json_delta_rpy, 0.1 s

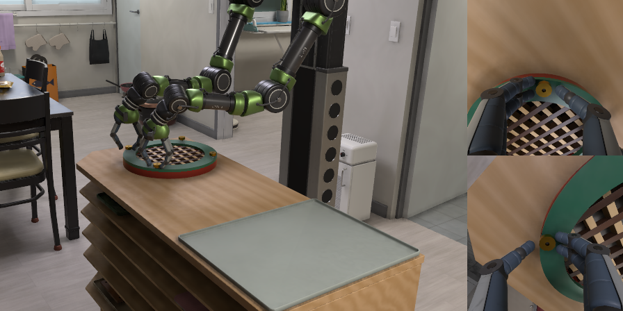R 645 -170 892, 0 1 -100, -85 53 0, 32, tips 0 -25 146, 12 24 147, -12 25 147. L 649 53 893, 0 0 -100, 68 -73 0, 32, tips 0 25 145, 12 -24 147, -12 -24 146. Base. Camera 1510 1632 1527, -57 -76 -32, -81 59 3

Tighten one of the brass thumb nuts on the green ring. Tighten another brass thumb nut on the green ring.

{"left": {"position": {"x": 0.2, "y": -0.2, "z": -0.5}, "grip": 0.18, "thumb": {"thumb_x": 0.0, "thumb_y": -5.0, "thumb_z": 0.0}, "index": {"index_x": 0.0, "index_y": 2.6, "index_z": -0.5}, "middle": {"middle_x": 0.0, "middle_y": 4.9, "middle_z": 0.0}}}
